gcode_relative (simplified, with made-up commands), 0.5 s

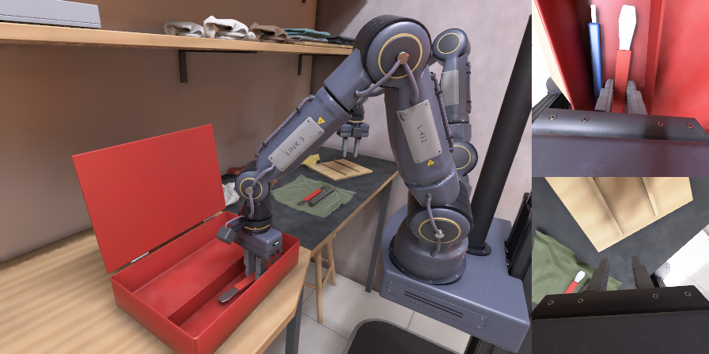R 408 -291 116, 0 0 -100, -77 -64 0, 34. L 365 409 22, 0 0 -100, 99 -15 0, 20. Base. Camera 57 845 471, 51 -77 -38, -83 -56 2

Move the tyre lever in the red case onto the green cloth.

T2 G91 G1 X0.8 Y-3.9 Z64.0 A0.0 B0.0 C0.0 S16.4
